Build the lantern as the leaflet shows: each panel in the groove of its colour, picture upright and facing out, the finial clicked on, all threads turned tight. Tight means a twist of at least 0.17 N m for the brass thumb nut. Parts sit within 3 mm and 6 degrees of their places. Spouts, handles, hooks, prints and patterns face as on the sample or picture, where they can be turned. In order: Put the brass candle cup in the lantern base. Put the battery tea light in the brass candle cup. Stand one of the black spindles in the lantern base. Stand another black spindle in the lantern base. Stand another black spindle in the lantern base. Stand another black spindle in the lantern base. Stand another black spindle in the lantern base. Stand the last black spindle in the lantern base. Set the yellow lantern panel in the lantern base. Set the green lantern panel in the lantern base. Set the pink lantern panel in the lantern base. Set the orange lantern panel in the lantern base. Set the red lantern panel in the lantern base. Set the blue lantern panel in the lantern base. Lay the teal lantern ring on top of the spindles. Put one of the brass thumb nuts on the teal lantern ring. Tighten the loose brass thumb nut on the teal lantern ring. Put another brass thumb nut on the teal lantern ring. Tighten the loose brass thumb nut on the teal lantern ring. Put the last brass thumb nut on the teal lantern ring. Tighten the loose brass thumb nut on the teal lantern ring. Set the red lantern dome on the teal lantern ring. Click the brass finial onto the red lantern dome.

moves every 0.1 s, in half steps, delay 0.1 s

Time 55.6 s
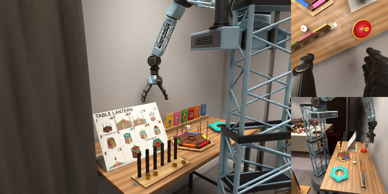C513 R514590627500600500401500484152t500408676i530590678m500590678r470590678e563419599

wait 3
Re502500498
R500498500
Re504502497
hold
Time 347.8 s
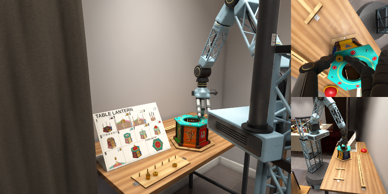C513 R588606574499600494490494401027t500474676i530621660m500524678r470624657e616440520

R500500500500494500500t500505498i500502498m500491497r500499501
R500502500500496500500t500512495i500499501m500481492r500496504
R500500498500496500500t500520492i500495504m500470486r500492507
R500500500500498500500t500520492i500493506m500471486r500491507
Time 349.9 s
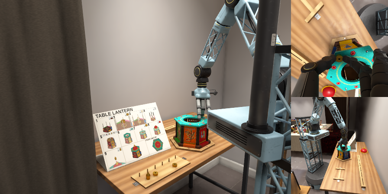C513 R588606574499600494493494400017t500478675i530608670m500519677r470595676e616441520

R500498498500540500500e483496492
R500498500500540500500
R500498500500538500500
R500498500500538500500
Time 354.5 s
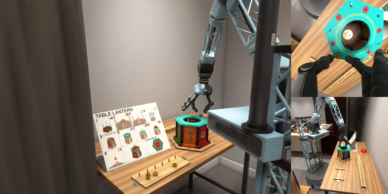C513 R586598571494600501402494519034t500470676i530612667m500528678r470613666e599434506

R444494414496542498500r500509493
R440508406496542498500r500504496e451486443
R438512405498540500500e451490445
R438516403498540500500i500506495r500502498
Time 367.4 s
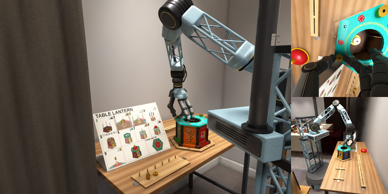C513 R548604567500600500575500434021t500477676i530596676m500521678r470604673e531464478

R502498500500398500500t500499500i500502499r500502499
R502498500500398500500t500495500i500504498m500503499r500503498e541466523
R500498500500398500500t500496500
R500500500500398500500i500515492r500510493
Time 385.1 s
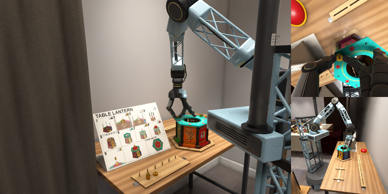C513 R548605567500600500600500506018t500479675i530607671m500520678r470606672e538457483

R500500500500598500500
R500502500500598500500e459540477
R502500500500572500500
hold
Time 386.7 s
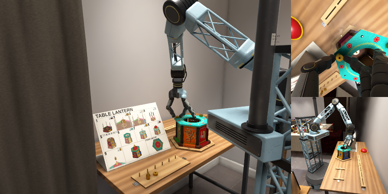C513 R548605567500600500600500495023t500476675i530607671m500522678r470606672e537459482

R500498500500398500500i500510493m500502500r500510493e543470524
R500498500500398500500t500499501i500509494m500501501r500508495
R500500500500396500500t500499501r500513490
R502498500500394500500i500506495r500507494e547474526
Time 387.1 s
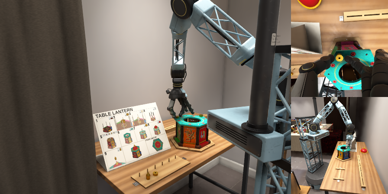C513 R548605567501600500579500562029t500473675i530614666m500526677r470612668e546452487

R502498498500392500500i500508493r500509493
R500500498500392500500i500508493r500507494
R500500500500392500500r500506495
R502500500500390500500i500503497e547484528
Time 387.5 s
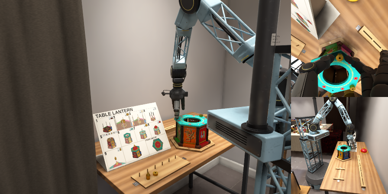C513 R548605567501600501515499599031t500472676i530621660m500526678r470621660e555447493

R500498502500388500500
R500500500498388500500t500502500i500501499m500499500
R502500502500388500500t500505500m500495500
R502502500500390500500t500505500m500492500
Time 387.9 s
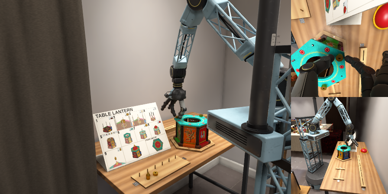C513 R548605567501600501442500581030t500472676i530624657m500526678r470625657e565444498

R502502498500420500500t500505500m500495500
R500502500500462500500t500505500m500495500
R500500500498522500500t500501499m500497499e487504494
R500500498498574502500t500504498i500497503m500492497r500498501
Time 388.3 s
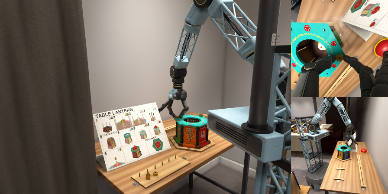C513 R548605568500600501407500537021t500477676i530625657m500522679r470625657e572442503

R498502498500606500500t500507497i500493506m500488495r500494505
R500502500500614500500t500508497i500493506m500488495r500493506e446514469
R500500500500614500500t500507498i500492506r500492506
R500500500500614500500i500492506m500489496r500492506
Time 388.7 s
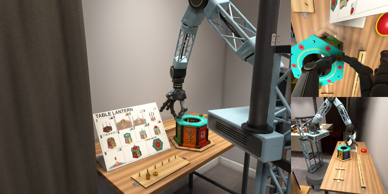C513 R548605567500600500446500584018t500478675i530620661m500520677r470620661e564444499

R502500500500612500500i500492506r500492506
R500500500500610500500i500492505r500492505
R500500500500608500500i500492505r500492505e448524469
R500500500500606500500i500492505r500492505
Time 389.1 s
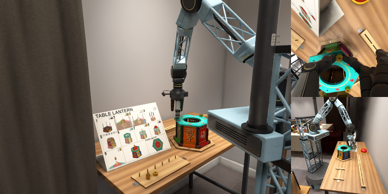C513 R548605568500600500521500598018t500478675i530611668m500519677r470611668e555448493

R500500500500606498500i500492505r500492505
R500502500500604498500i500492505r500492505
R500500500500602500500e449530471
R500500500500602500500
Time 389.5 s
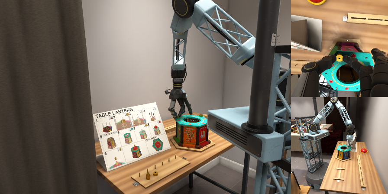C513 R548605568500600500582500557018t500478675i530601674m500520677r470601674e545453487

R500502500500602500500
R500502500500600500500
R500502498500600500500e457536474
R500500500500598500500
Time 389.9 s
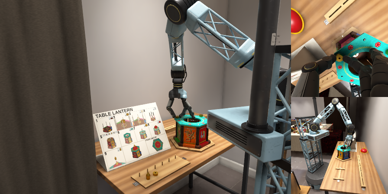C513 R548605568500600500600500490018t500478675i530598675m500520677r470598675e536459482

R500502500500598498500
R500502500500574500500
R500500500500538500500
hold
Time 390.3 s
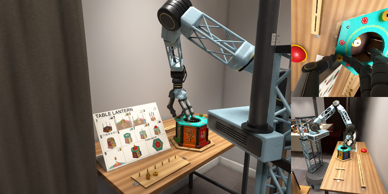C513 R548605568500600500574500433018t500479675i530598675m500520677r470598676e529466478

hold
Rm500489497r500500499
R500500500500502500500t500503499m500495499
R500500500500500500500t500499500m500499500r500501500e494506497
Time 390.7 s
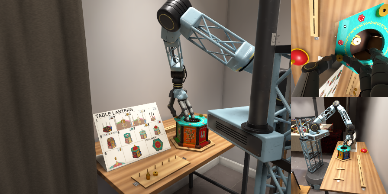C513 R548605568500600500571500430018t500479675i530598675m500520678r470597675e528466477

R500500500500468500500m500501500r500501500e506494503
R500498500500430500500t500499500
R500496500500406500500t500499500m500501500
R502498500500402500500t500498500m500501499
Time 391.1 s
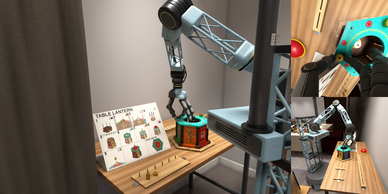C513 R548605568500600500588500453022t500477676i530598675m500522678r470598675e530464478

R500498500500400500500t500496500m500503499e540466521
R500498500500400500500
R502498500500398500500i500508496r500507496
R502500500500398500500t500498500i500515491r500515491
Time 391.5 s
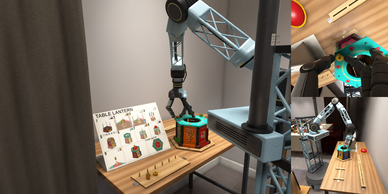C513 R548605567500600500598500521028t500474676i530598675m500525677r470598675e538457483

R502500500500396500500i500514491m500501501r500516490e543472526
R500500500500396500500i500511492r500515490
R500498498500394500500i500511492r500512490
R500498500500394500500i500511491r500510492
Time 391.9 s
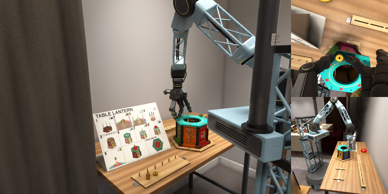C513 R548605567501600500559500581030t500472676i530614666m500526678r470616664e547451488

R502498500500392500500i500509493
R500500500500390500500e547480528
R500500500500390500500r500503497
R500500500500388500500i500501499
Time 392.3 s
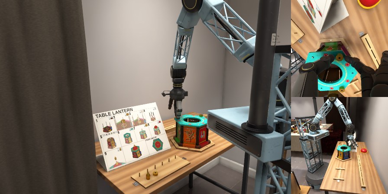C513 R548605567501600500487500599030t500472676i530624658m500526678r470623658e557446494

R502500500500388500500t500501500m500499500
R502502500500388500500t500504500m500495500e549488530
R500502500498390500500t500508500
R500502500498420500500t500505500m500495500
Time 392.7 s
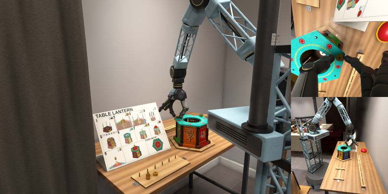C513 R548605567500600501420500561026t500474676i530625657m500524678r470621660e567443500

R502500500500462502500t500505500m500494500
R500500500500522502500t500501499m500497499
R500500500500574500500t500504498i500497502m500493497r500502498e464508479
R500502500500606500500t500506497i500493506m500489495r500498502
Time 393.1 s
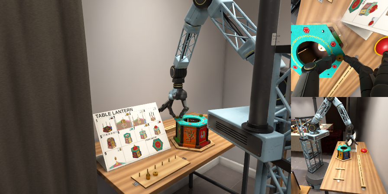C513 R548605567500600500413500549021t500477676i530625657m500522679r470621660e572442503

R500500500500614500500t500508497i500493506m500488495r500494505
R500500498500614500500t500507498i500492506m500490497r500492506e446516469
R500500500500614500500i500492506r500492506
R498500500500612500500i500492506r500493505
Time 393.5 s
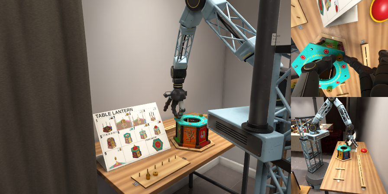C513 R548605568500600500473500596018t500478675i530616664m500520677r470614666e562445497

R500500500500610500500i500492505r500494504
R500500500500608500500i500492505r500495503e448526467
R500500500500608500500i500492505r500496503
R500500500500606500500i500492505r500496502
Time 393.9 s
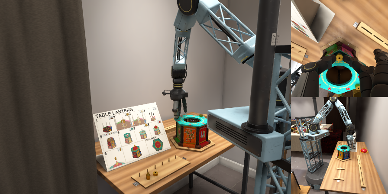C513 R548605567500600500548500588018t500478675i530607670m500520678r470607671e552449491

R500500500500604500500i500492504
R500500500500602500500r500499500e449532471
R500502500500602500500r500497501
R500502500500602500500i500496501r500495502
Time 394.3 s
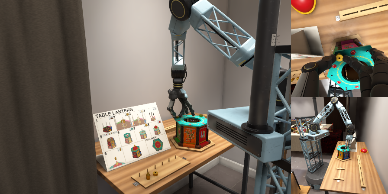C513 R548605567500600500594500534018t500478675i530598675m500520678r470604672e542455485

R500500500500600500500
R500500500498598500500r500494503e455538476
R500502500498598500500
R500502500500598498500t500507498m500489496r500496502
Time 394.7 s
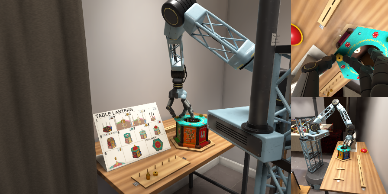C513 R548605567500600499594500465018t500478675i530594676m500520678r470598675e534461480

R500500500500574498500
R500500500500538500500
hold
hold
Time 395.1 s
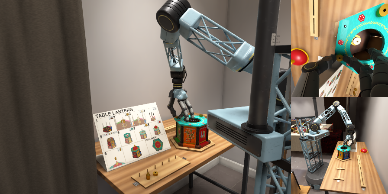C513 R548605568500600500571500429018t500479675i530594676m500520678r470595676e528467477

hold
R500502500500504500500t500503499m500495498
R500500500500500500500t500499500m500500501
R500498500500468500500m500501500e508492503
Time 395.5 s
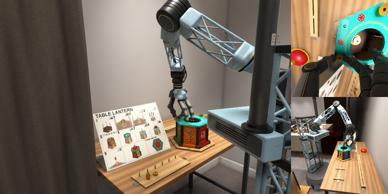C513 R548605567500600500570500429018t500478675i530594676m500520678r470595676e528467477

R502498500500428500500t500499500
R502498500500406500500t500499500m500501499
R502498500500402500500t500498500i500504498m500501500r500504498
R500498500500400500500t500496500m500504500e538466519
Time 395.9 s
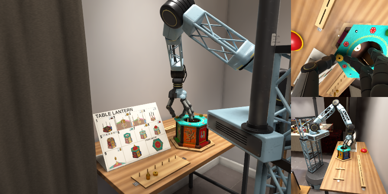C513 R548605568500600500595500469023t500476676i530594676m500522678r470595676e532463480

R500498500500398500500t500495500
R500500500500398500500t500497500i500511495m500503500r500511494
R500498500500398500500i500514492r500516490
R502498500500398500500i500520488r500516490e543470524
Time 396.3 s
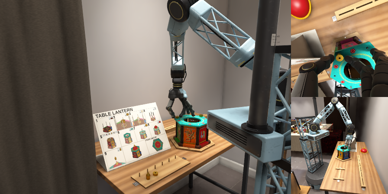C513 R548605568500600500592500539030t500472676i530602672m500526678r470603672e540456484

R502498500500396500500i500517488r500515490
R500500498500394500500t500499500i500513491r500511492
R500500500500392502500i500507494r500508493
R500500500500392502500i500504497e547478528
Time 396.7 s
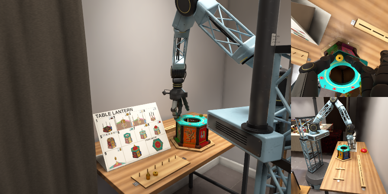C513 R548605567501600500542500591030t500472676i530622659m500526678r470621660e550450490

R502500500500392500500r500505496
R502500500500390500500r500505496
R500498500500388500500
R502498502500388500500t500501500m500499500r500503497
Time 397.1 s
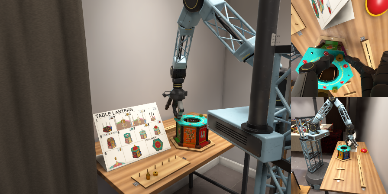C513 R548605567500600500468500595031t500472676i530625657m500526678r470623659e559446495

R500502498500388500500t500504500m500495500
R500502500500390500500t500508500m500492500e545490528
R502502500500420500500t500510500m500495500
R502500500500462500500t500505500m500495500
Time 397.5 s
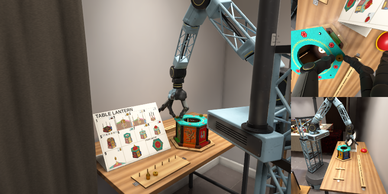C513 R548605568500600501411500545022t500476676i530625657m500522679r470624657e569443501

R500502500500522500500t500501500m500496499
R498502500500574502500t500502498i500498501m500491497r500497503
R498502500500606500500t500506497i500494505m500487495r500493506
R500500498500614500500t500507497i500492506m500487495e446514469
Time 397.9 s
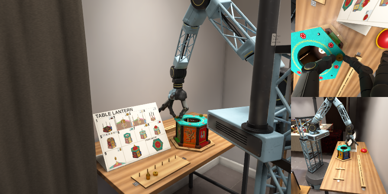C513 R548605568500600501423499564019t500477676i530623659m500520678r470624658e569443501

R500500500500614500500t500508498i500492506r500492506
R500500500500614500500i500492506r500492506
R500500500500612500500t500507498i500492505r500492506
R500498498500610500500i500492505r500492505e450522467
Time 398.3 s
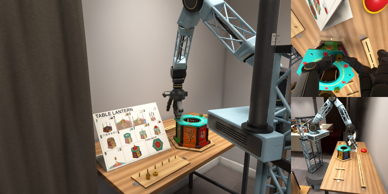C513 R548605568500600500493500600018t500478676i530614665m500519678r470614666e558446495

R500500498500608500500i500492505r500492505
R500500500500606500500i500492505r500492505
R500500500500606500500i500492505r500492505e449528471
R500500500500604500500i500492504r500492504
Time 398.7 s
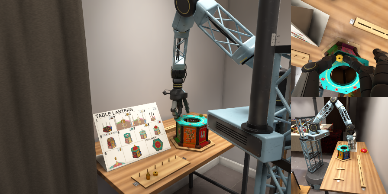C513 R548605568500600500563500578018t500478676i530604671m500519678r470605672e549451490

R500500500500602500500i500492504r500495502
R500500500500602500500e453532472
R500500500500602500500i500496502r500496502
R500500500500600498500
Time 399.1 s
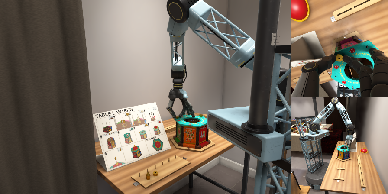C513 R548605568500600500599500517018t500478676i530596675m500519678r470598675e540457484

R500500500500600500500
R500500500500598500500e457538474
R500500500500598500500
R500500500500574500500
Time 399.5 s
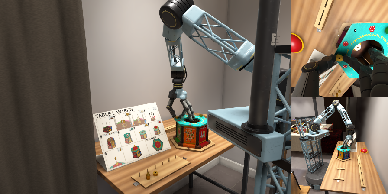C513 R548605567500600500587500450018t500478676i530595676m500519678r470595677e531464479

R500500500500538500500
hold
hold
hold
R500498500500504500500t500503499m500494498
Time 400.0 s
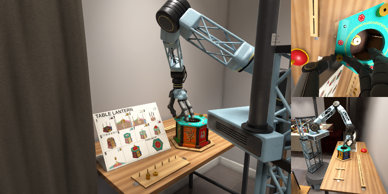C513 R548605567500600500571500430018t500478676i530595676m500520678r470595677e527467477

R500498500500500500500t500499500m500500501
R500498500500468500500m500501500
R500496500500430500500t500499500e525476513
R502496500500406500500t500499500m500501499
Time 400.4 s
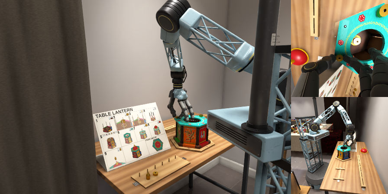C513 R548605567500600500575500434021t500477676i530595676m500521679r470595677e528466477

R502498500500402500500t500498500m500501499
R500498500500400500500t500495500i500504498m500504500r500504498e539464523
R500500500500398500500i500516492m500504500r500517491
R500500498500398500500i500517491r500523486
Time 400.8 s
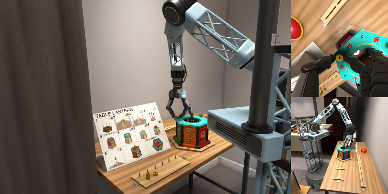C513 R548605568500600500600500495024t500475676i530595676m500523678r470595676e536459481

R502500500500398500500i500516490r500520487
R504498501500398500500i500513490r500513491e543472524
R500498500500396500500i500513490r500509493
R498498498500394500500i500510492r500506495
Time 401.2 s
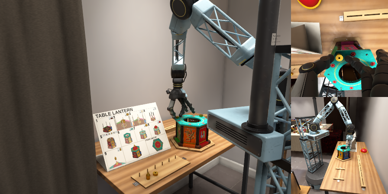C513 R548605568500600500579500562031t500472676i530614665m500526678r470618662e544453487

R500500500500392500500
R502500500500392500500r500502498e547478528
R500500500500392500500i500503497
R500498500500394500500
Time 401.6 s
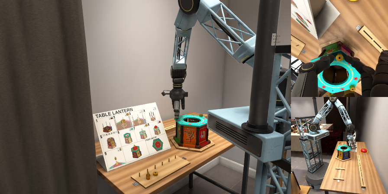C513 R548605567501600500515500599031t500472676i530622660m500526678r470624658e554448492

R502498500500392500500r500502498
R502498500500390500500t500501500i500503497m500499500e549484528
R500502500500388500500t500504500m500496500
R500504500500388500500t500508500m500492500
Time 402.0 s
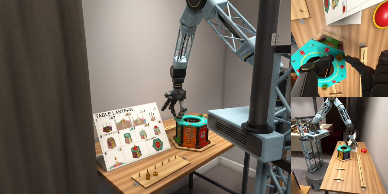C513 R548605567501600501443500582031t500472676i530622659m500526678r470622659e564444498

R502502500498416500500t500505500m500494500
R502500500498456500500t500505500m500495500
R500500500500518502500t500501499i500503497m500497498r500502498e489504495
R500502500500572502500t500504498i500501499m500492497r500500499
